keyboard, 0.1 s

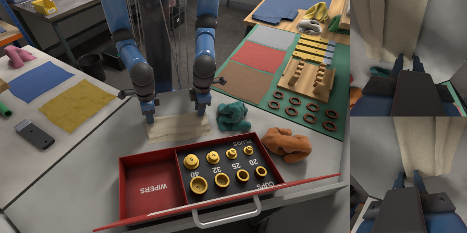R -116 603 495, 0 100 0, 20 0 -98, 28. L 94 603 531, 1 100 0, -19 0 98, 29. Base. Camera 625, -1 77 64, 100 2 0

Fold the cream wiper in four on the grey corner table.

R> f2 L> f3
